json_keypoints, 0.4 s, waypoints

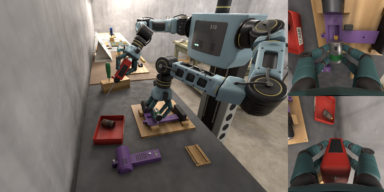R 513 -138 221, 63 14 -77, 77 -24 59, 33, tips 19 -25 130, 19 24 130, -19 24 130, -19 -27 130. L 438 113 93, 11 0 -99, -98 18 -11, 27, tips 19 21 129, 19 -22 130, -19 -22 130, -19 22 130. Base. Camera 727 577 489, -37 -79 -49, -91 42 1
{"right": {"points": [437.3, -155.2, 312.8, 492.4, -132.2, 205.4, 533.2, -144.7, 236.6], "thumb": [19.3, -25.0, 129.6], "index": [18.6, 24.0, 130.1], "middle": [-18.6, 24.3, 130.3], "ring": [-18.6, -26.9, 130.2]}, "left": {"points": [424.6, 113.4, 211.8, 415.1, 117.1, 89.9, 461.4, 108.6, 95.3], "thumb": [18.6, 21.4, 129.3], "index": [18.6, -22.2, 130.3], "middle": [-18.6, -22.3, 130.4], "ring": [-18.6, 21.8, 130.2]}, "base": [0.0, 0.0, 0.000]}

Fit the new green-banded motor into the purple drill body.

{"right": {"points": [436.7, -156.1, 313.4, 497.5, -134.7, 210.4, 527.0, -143.7, 233.1], "thumb": [18.7, 1.5, 118.4], "index": [18.6, -14.8, 109.3], "middle": [-18.6, -14.7, 109.3], "ring": [-18.6, 13.2, 110.3]}, "left": {"points": [448.0, 80.2, 200.5, 431.9, 83.3, 80.5, 463.9, 77.4, 80.5], "thumb": [18.5, -3.1, 119.0], "index": [18.6, 16.4, 109.5], "middle": [-18.6, 17.2, 107.9], "ring": [-18.6, -17.3, 107.8]}}
